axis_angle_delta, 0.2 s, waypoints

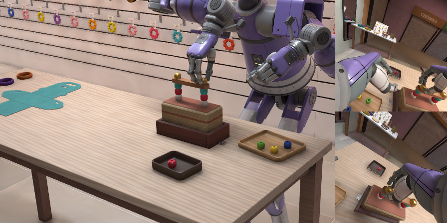R 543 108 203, 0 -1 -100, 99 -12 0, 22, tips 14 28 124, 24 67 125, 6 65 126, -10 43 56. L 512 261 226, 30 -76 -57, -93 -37 0, 22, tips 15 -21 124, 15 -73 125, 6 -43 74, -10 -40 66. Base. Camera 1856 1077 736, -71 -60 -36, -63 77 -5

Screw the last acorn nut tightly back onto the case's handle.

right position: 0.0 -0.1 0.1; rotation: 0.01 0.00 1.00 28.1; gripper: 2.9; thumb: 0.1 -0.4 0.0; index: 0.0 0.3 0.0; middle: 0.0 0.4 0.0; ring: 0.0 -0.1 0.5
left position: 0.0 0.0 0.0; thumb: 0.0 0.0 0.0; index: 0.0 0.1 0.0; middle: 0.0 0.0 0.0; ring: 0.0 0.0 0.0
base: 0.0 0.0 0.0
